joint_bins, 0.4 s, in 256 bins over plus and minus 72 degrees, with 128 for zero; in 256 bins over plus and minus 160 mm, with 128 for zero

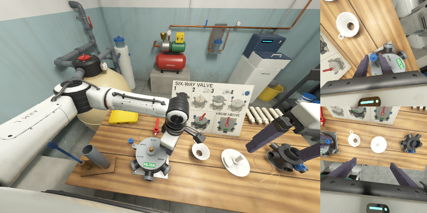R joints 127 74 -109 130 108 -96 56, 320 -299 279, 0 0 -100, 0 -100 0, 128. L joints 78 14 -93 105 78 -87 -19, 356 -7 103, -1 0 -100, -93 36 0, 37. Torso joints 398. Base. Head 9 46. Camera 149 13 588, 69 11 -72, 16 -99 0

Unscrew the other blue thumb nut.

128 128 128 128 128 128 128 255 132 127 124 128 130 131 48 74 128 128 128 128 128 128
